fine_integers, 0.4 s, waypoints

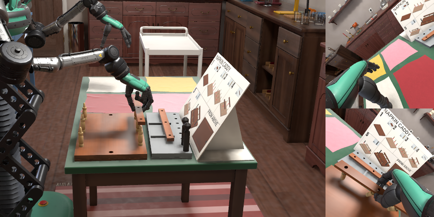R 488 -225 872, 0 -1 -100, 100 2 0, 18, tips 15 31 124, 23 65 125, 7 64 125, -10 42 56, -22 42 51. L 417 262 992, 1 0 -100, -100 0 -1, 96, tips 15 12 123, 21 -106 124, 4 -106 125, -13 -107 122, -28 -104 102. Base. Camera 385 -1682 1406, 12 93 -34, 99 -12 3
48804,-22543,87203,21925,22415,-26,1818,1535,3138,12394,2327,6470,12531,706,6442,12504,-1037,4192,5629,-2191,4178,5099,41691,26236,99201,-22197,22219,-114,9600,1503,1199,12308,2111,-10566,12423,402,-10620,12530,-1254,-10691,12154,-2814,-10436,10223,0,0,0

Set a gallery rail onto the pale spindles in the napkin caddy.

48853,-22652,87051,21994,22505,236,361,1804,5793,11365,2150,5110,12111,599,5055,11913,-1059,4214,5618,-2125,4093,5160,41688,26228,99203,-22204,22223,-130,9600,1502,1198,12309,2111,-10566,12424,402,-10620,12530,-1255,-10691,12154,-2815,-10436,10223,-4,-10,0
